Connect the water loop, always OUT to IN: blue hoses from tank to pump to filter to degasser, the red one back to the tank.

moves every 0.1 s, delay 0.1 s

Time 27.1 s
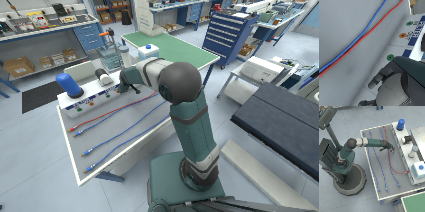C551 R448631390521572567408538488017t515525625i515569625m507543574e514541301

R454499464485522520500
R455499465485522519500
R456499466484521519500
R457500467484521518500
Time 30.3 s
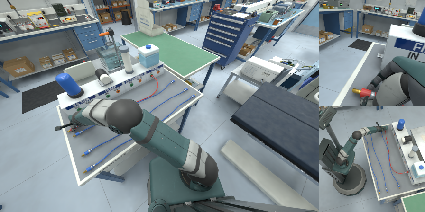C551 R367653328456585471446500584005t515533625i515562626m507544574e478564293

Rm500500497
Rt504534483i507465481m500500497
R500501500m500500497
Rm500500497
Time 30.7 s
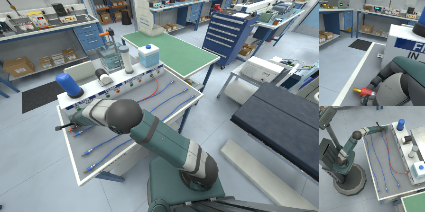C551 R367653328456585471446500584002t516535624i516561625m507544570e478564293

hold
Rm500500497
hold
Rm500500497
hold
R502498501m500501498
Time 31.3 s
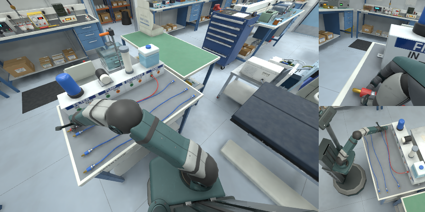C551 R367654328456585471446500584002t516535624i516561625m507544565e478564293

R509488505496505500500
R517478510491510500500
R526477516487515499500
R533483520484519499500
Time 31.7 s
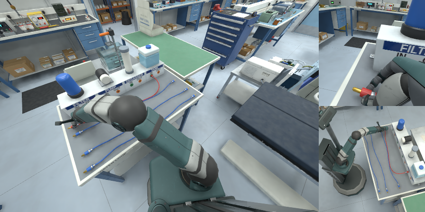C551 R372648331453582468455508589003t514535624i516561625m507545564e481560293

R536489522483522499500
R537492523484523500500
R539494526485523500500
R542496528486523499500
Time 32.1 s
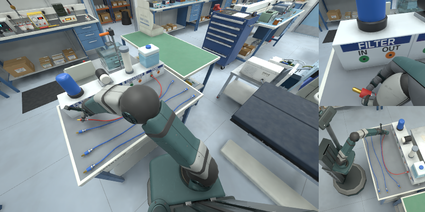C551 R387643340441574467485531594002t514535624i516560625m507545563e491552294

R544496531487522498500
R545497533489521498500
R545498535491520499500
R545498536492518499500t507534483m500500499
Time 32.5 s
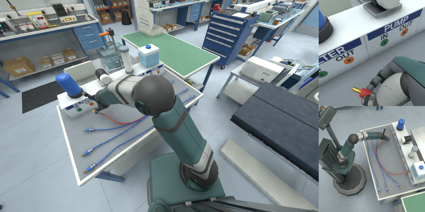C551 R406641353432569474516548586002t514535624i516560625m507545563e499547296

R544499536494516498500
R544500536495515498500
R544500537495514498500
R543500538496513498500
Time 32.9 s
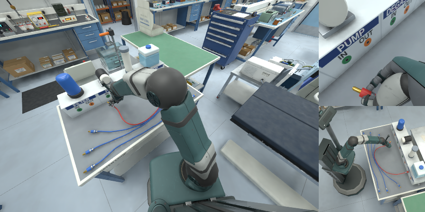C551 R424641369429568485537555575003t514535624i516560625m507545563e507544300

R543501538497513498500
R543501538497512499500
R543501538498511499500
R543501538497511498500
